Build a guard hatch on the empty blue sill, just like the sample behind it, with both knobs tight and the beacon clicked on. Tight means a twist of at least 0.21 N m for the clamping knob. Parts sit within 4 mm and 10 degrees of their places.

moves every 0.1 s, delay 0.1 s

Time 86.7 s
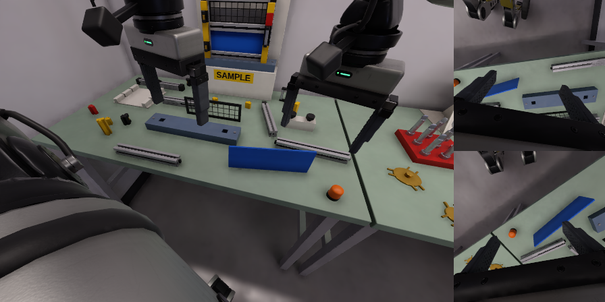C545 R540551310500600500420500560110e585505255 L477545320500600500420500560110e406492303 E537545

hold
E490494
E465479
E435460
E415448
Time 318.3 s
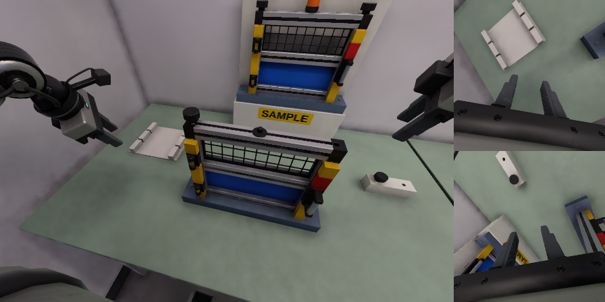C545 R590555317507594533446532422040e619500235 L427574336511591540548531418041e374537261 E515545

R551518498505506500500e518533476
R545515498505506500500e514530480
R532510499504504500500
R517506499502502500500
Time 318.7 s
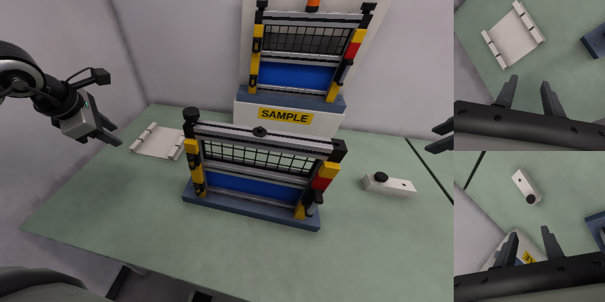C545 R609561316509592539440536429040e625512226 L427574336510591541548531418041e374537261 E515545

R506502500
hold
hold
hold
B500500505
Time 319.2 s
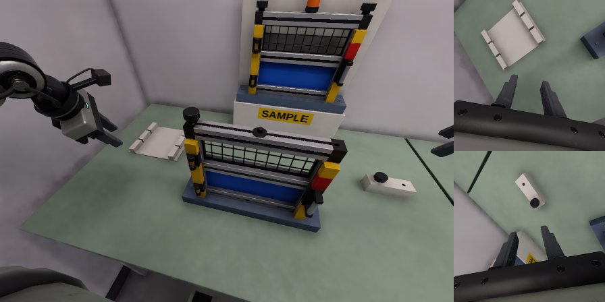C545 R610562316510591539439537430040e626513225 L427574336510591540548531418041e374537261 E515545

B500500509
B500500509
B495500504
B484500500
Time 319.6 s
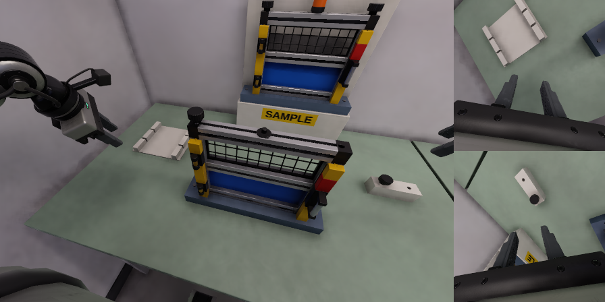C546 R610562316510591539439537429040e626513225 L427575336510591540548531418041e374537260 E515545

B473500499
B472500500
B484500500
hold
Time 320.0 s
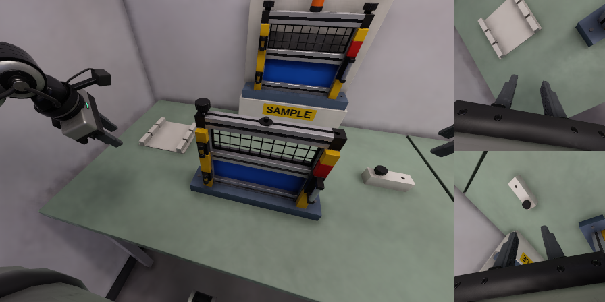C545 R610562316510591540439537430040e626513226 L427574336511591541548531418041e374537262 E515545

hold
hold
hold
hold
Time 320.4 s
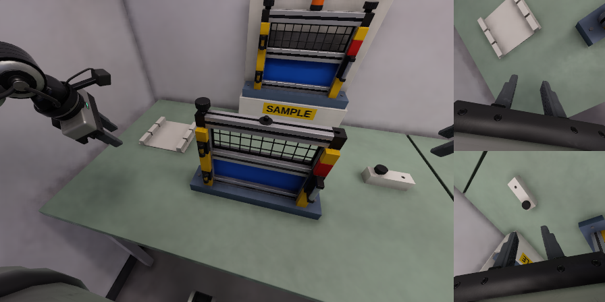C545 R610562316510591539439537430040e626513226 L427574336510591541548531418041e374537261 E515545

hold
R501505503497490497514
R503510506495480493500
R504514508493473490500
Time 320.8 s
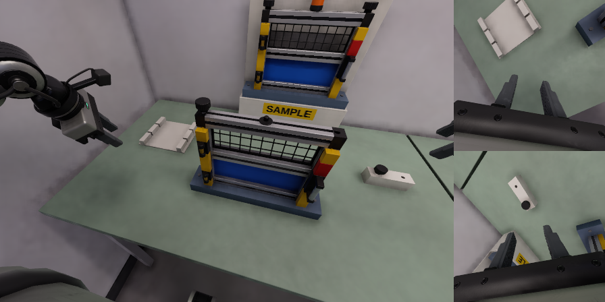C545 R611564318509592537452537420054e625513228 L427574336510591540548531418041e374537261 E515545

R504515508492469489500
R504516509491468490500
R504516509492467491500
R504516509492466491500e495498518
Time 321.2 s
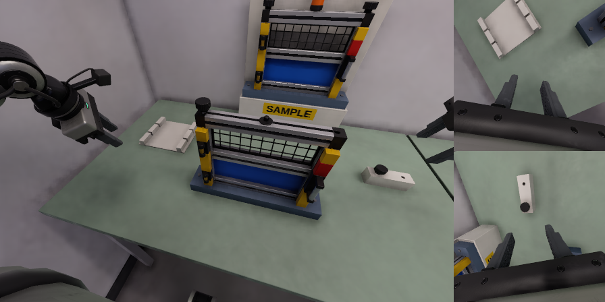C545 R613571321507595529500529404054e624513235 L427574336510591540548531418041e374537261 E515545

R505516509492466491500
R504516510493466492500
R504517509493466494500
R505516509493465494500
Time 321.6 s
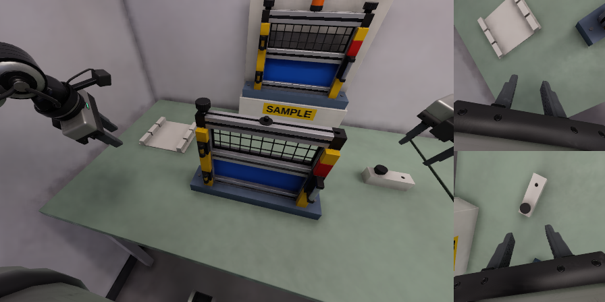C545 R614577325506597522544518412054e622513241 L427575336510591540548531418041e374537261 E515545

R505516509493465495500
R504516509493465495500
R504516509493465496500
R504515509494465497500
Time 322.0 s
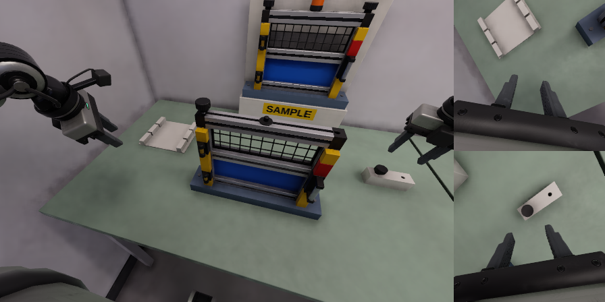C545 R616585329503599513587504450054e618518251 L427575336510591540548531418041e374537261 E515545

R505516509494465498500
R504516509494465498500e488508522
R504516509494465499500
R504513508495469500500
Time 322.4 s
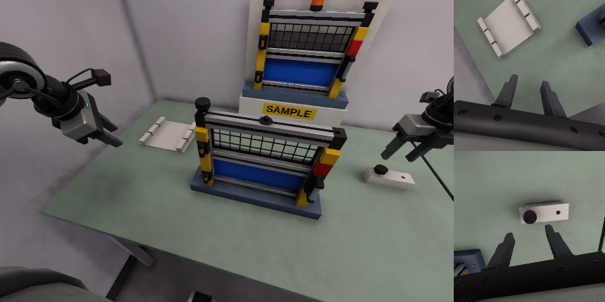C545 R618591333501600505600499494054e615520258 L427574336510591540548531418041e374537261 E515545

R504511506496474500500
R502507504498484500500
R500503502499493500500
hold
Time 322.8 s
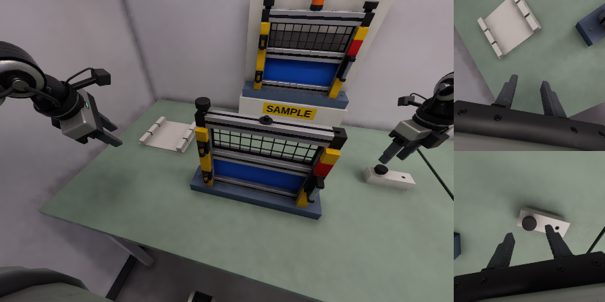C545 R619595335500600500597500526054e610525265 L427574336510591540548531418041e374537261 E515545

hold
R501514500
R501527500
R500531500
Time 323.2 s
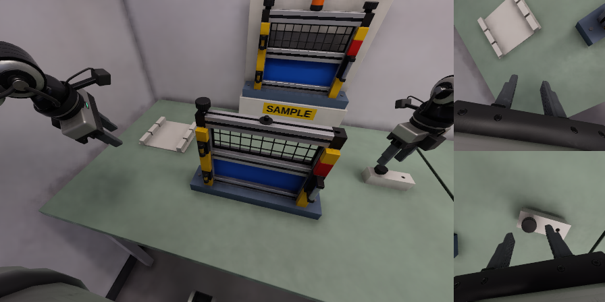C545 R619601335500600500597500526054e610528266 L427574336510591540548531418041e374537261 E515545

R499526501
R500517500
R500509500
hold
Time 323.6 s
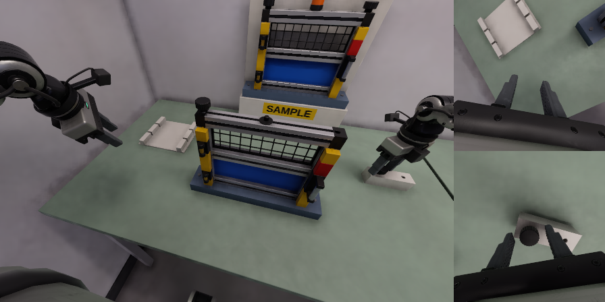C545 R619608335500600500597500526054e609532267 L427574336510591540548531418041e374537261 E515545

hold
hold
R501500500500500500460
R501500500500500500460
R500500500500500500460
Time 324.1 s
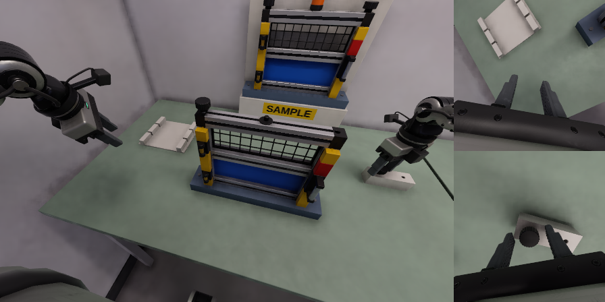C545 R619609335500600500597500526053e609532267 L427574336510591540548531418041e374537261 E515545

R499500500500500499490
R500493500500500500490
R500481500500500500490
R498469499500497500500
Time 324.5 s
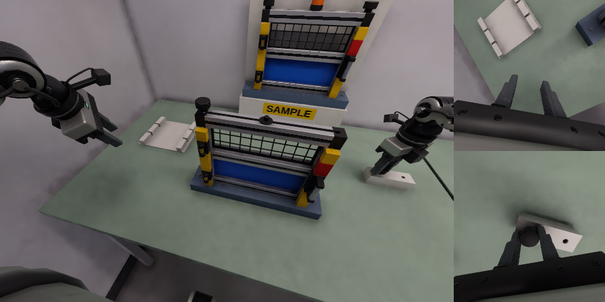C545 R619607335500600500597500526030e609530266 L427574336510591540548531418041e374537261 E515545

R494462498500490500500
R488460496500480500500
R482462494500471500500
R478464493499465500500
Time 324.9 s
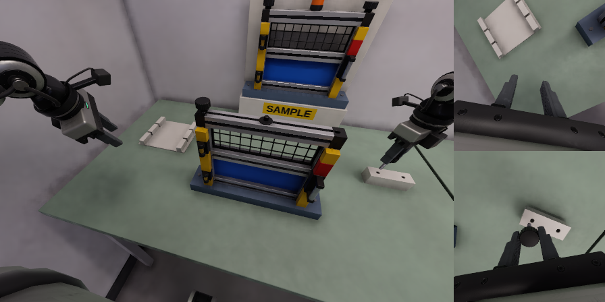C545 R617593334501600501591499541030e612524263 L427574336510591540548531418041e374537261 E515545

R477465493499463500500e502481492
R477465493499463501500e501482492
R477465493500463501500e500482494
R477465493500463500500e499484495
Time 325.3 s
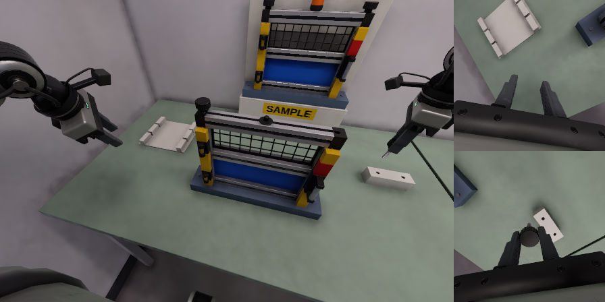C545 R607577331500600500557499582030e613516259 L427574336510591540548531418041e374537261 E515545

R477465493500463500500
R477465493499463500500
R477465493499463500500
R477464493500463500500
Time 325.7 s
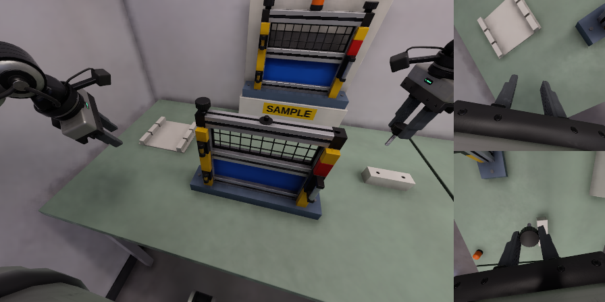C545 R596560328500600500498500600030e612508257 L427574336510591540548531418041e374537261 E515545

R478464493500463500500
R477465493499463500500
R476466494499463500500
R475469493500463500500e491486503
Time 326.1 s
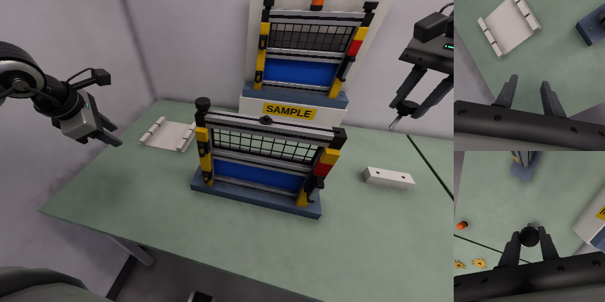C545 R586545325500600500445500584030e609503258 L427574336510591540548531418041e374537261 E515545

R473474492500463501500e492487502
R470483490500463500500
R465492489499463500500
R462499489499463500500
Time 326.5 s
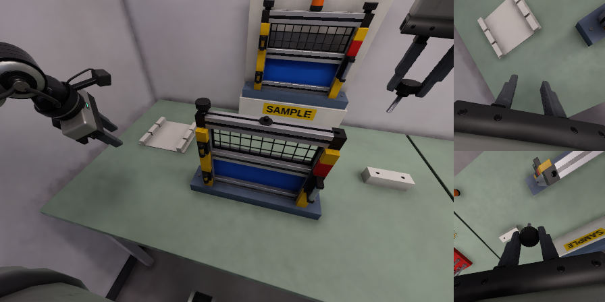C545 R573535321500600501409500542030e606499260 L427575336510591540548531418041e374537261 E515545

R460503488500463500500
R462504488500466501500
R466504489500470501500e491498508
R475503493500477500500
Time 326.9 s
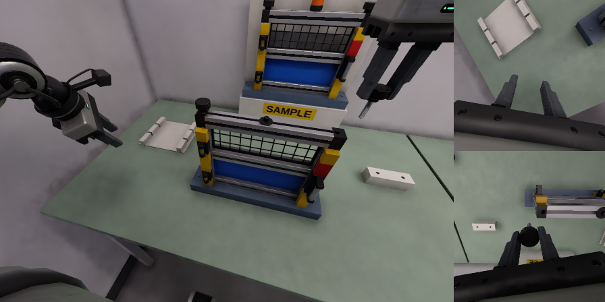C545 R557536315500600500401500490030e603500264 L427575336510591540548531418041e374537261 E515545

R487501496500488500500
R496500499499496500500
hold
R500500500
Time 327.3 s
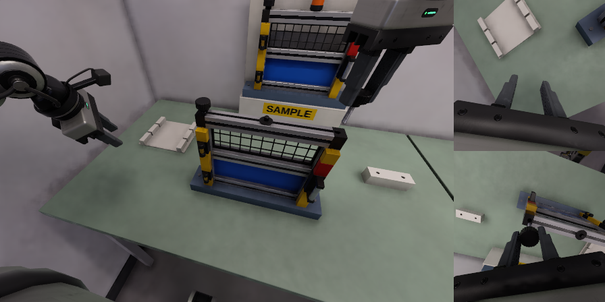C545 R552537314500600499404500473030e601499265 L427574336510591540548531418041e374537261 E515545

hold
hold
R500507500501500500500
R499513499
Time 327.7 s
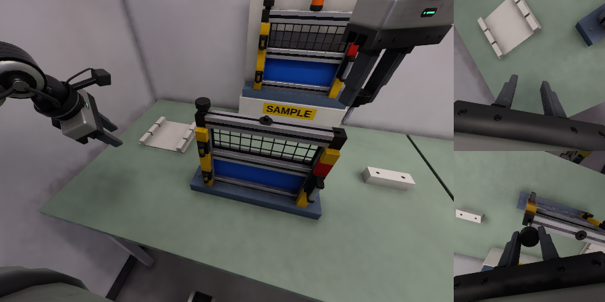C545 R552538314500600500404500473030e602500265 L427574336510591540548531418041e374537261 E515545

R500513499
R500509500
R500508500
R500508500
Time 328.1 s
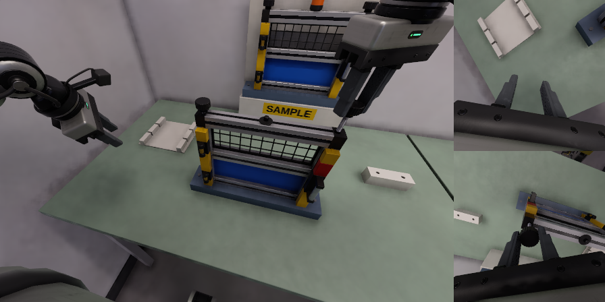C545 R552542314500600500404500473030e603502265 L427574336510591540548531418041e374537261 E515545

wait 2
R500500500
hold
R500501500
R500507500
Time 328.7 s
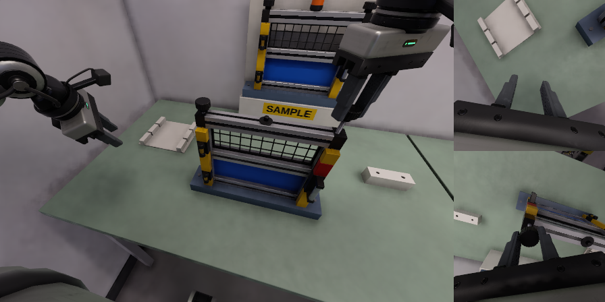C545 R552544314500600500404500473030e603502265 L427574336510591540548531418041e374537261 E515545

R500513500
R500514500
R500511501
R500507500
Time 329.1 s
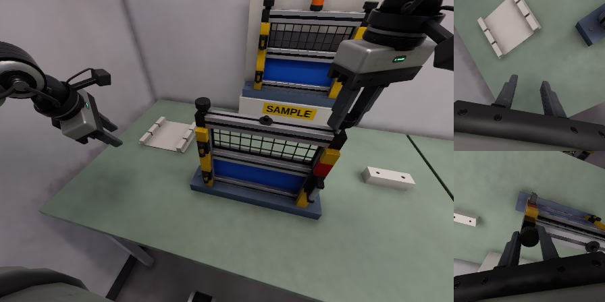C545 R552549314500600500404500473030e604504265 L427574336510591540548531418041e374537261 E515545

R500504500500504500500
R500502500500523500500e500496498
R500502500500544500500
R500502500500554500500
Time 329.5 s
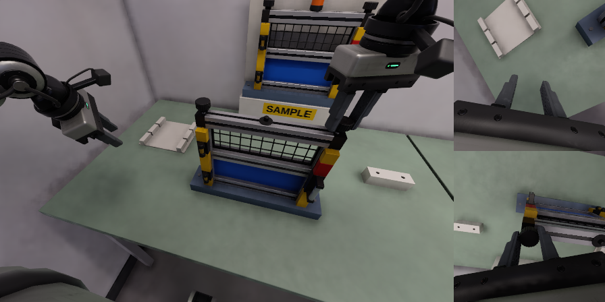C545 R552550314500600500400500496030e604504265 L427574336510591541548531418041e374537261 E515545

R500502500500556500500e498490496
R500502500500556500500
R500502500500556500500
R500502500500557500500e497489496
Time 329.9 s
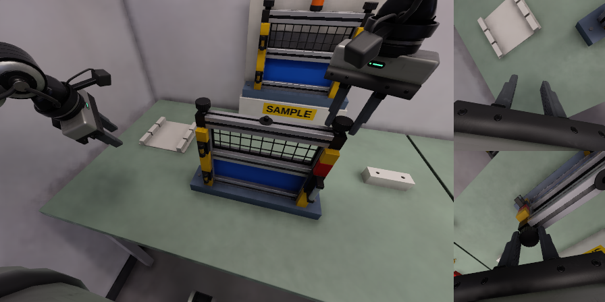C545 R552550314500600500437500578030e603500263 L427575336510591540548531418041e374537261 E515545

R500502500500557500500
R500502500500556500500
R500502500500556500500e495489496
R500502500500556500500
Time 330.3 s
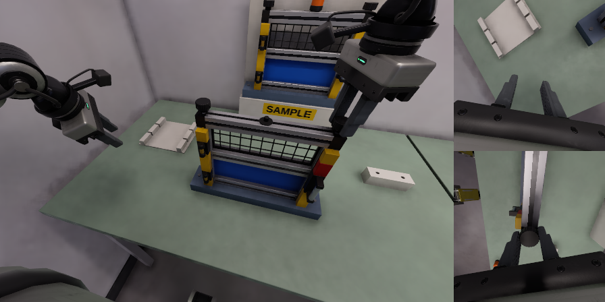C545 R552550314500600500505500600030e602497262 L427575336510591540548531418041e374537261 E515545

R500502500500556500500
R500502500500556500500e494488496
R500502500500557500500
R500502500500557500500
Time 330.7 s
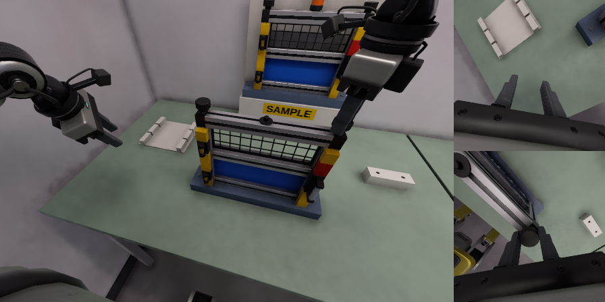C545 R552550314500600500583500555030e599490260 L427574336510591541548531418041e374537261 E515545

R500502500500556500500e492487495
R500502500500556500500
R500502500500556500500
R500502500500556500500e489486495
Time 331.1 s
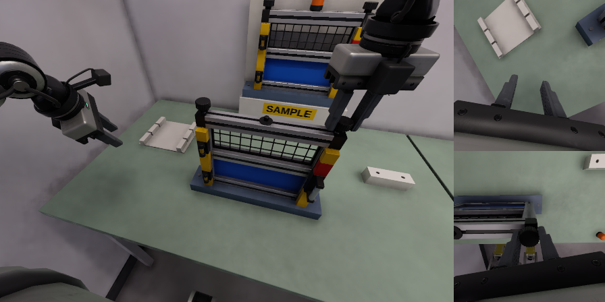C545 R552550314500600500597500475030e596485258 L427574336510591540548531418041e374537261 E515545

R500502500500556500500
R500502500500556500500e495494498
R500502500500556501500e500500500
R500502500500556501500e501501500
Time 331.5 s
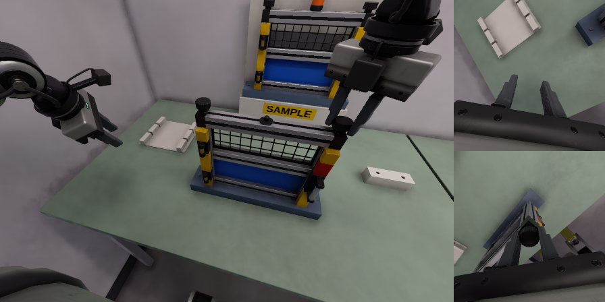C545 R552550314500600500556500417030e593481256 L427574336510591540548531418041e374537261 E515545

R500502500500556500500e500501501
R500502501500556500500
R500501501500553501500
R500501500500534500500
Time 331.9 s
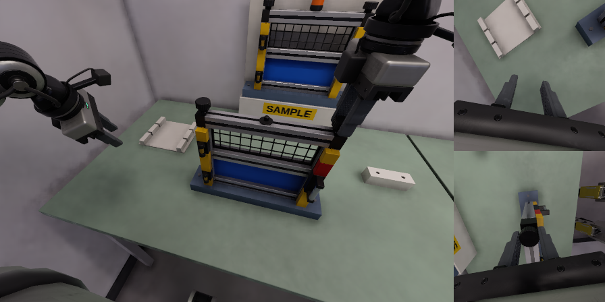C545 R552550314500600500477500403030e592481256 L427574336510591540548531418041e374537261 E515545

hold
hold
hold
R500501500500500500510 L507493499497491497500
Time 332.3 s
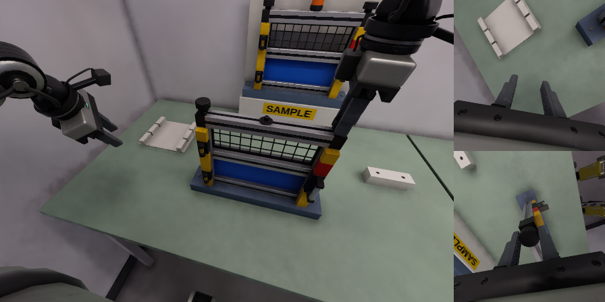C545 R552550314500600500458500409030e590479255 L427574336510591540548531418041e374537261 E515545

R500501500500496500500 L516484499494481493500
R500500500500476500500 L522478499493475491500
R500499500500455501500 L524476498492471490500
R500499500500445501500 L525474497491469490500
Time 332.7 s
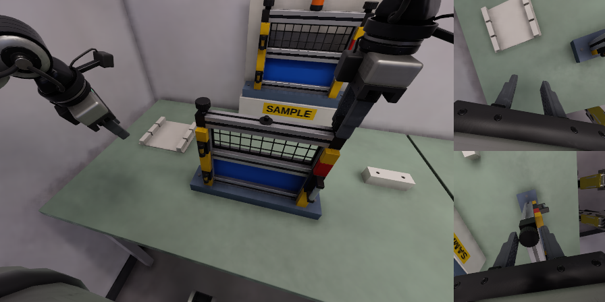C545 R552550314500600500481500402040e591480256 L434567335509593536573518434041e375531267 E515545

R501499500500443500500 L526474497491469491500
R500500500500443500500 L526474498492468492500
R500500500500443500500e508512505 L525474498492468492500e518468522
R500500500500443500500 L525474498492468493500
